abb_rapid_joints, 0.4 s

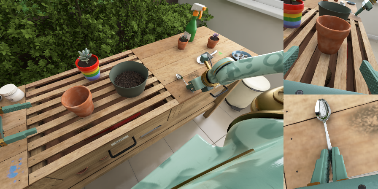R joints 61 105 -92 128 49 -39 70, 358 -479 21, 49 -6 -87, -12 -99 0, 7. L joints 53 42 -45 75 152 -83 119, 546 157 101, 0 -96 -29, -100 0 -1, 110. Torso joints 271. Camera 156 -44 498, 50 -35 -79, -58 -82 0
T_ROB_R: MoveAbsJ [61.5,104.8,-91.5,127.8,48.6,-38.5,70.2], vmax, fine, tool0;
T_ROB_R: g_MoveTo 7.0;
T_ROB_L: MoveAbsJ [52.9,41.5,-45.1,75.4,151.9,-83.4,118.8], vmax, fine, tool0;
T_ROB_L: g_MoveTo 110.0;
Set_torso [270.8];

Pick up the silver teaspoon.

T_ROB_R: MoveAbsJ [62.6,111.7,-81.6,132.9,67.6,-44.3,58.9], vmax, fine, tool0;
T_ROB_R: g_MoveTo 0.0;
T_ROB_L: MoveAbsJ [52.8,41.4,-45.1,75.0,152.0,-83.6,118.6], vmax, fine, tool0;
Set_torso [272.1];
